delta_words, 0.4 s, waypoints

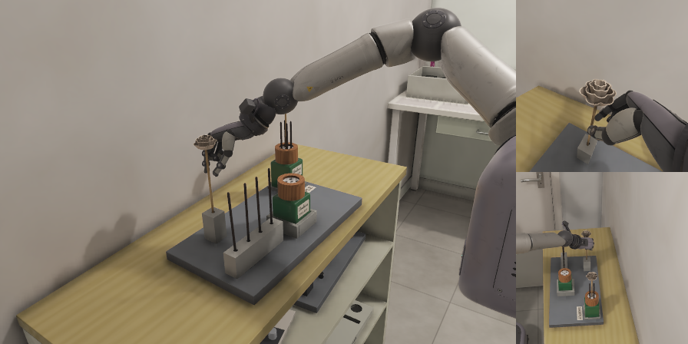R -112 362 783, -36 81 -46, -78 1 63, 5, tips 13 26 105, 13 50 105, 5 36 62, -8 34 55. Base. Camera 548, -2 43 90, 100 5 0

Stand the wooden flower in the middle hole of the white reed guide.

R left 3 near 3 tipaway 0 close 1t500502500i500501500m500500500r500500500 B500500500
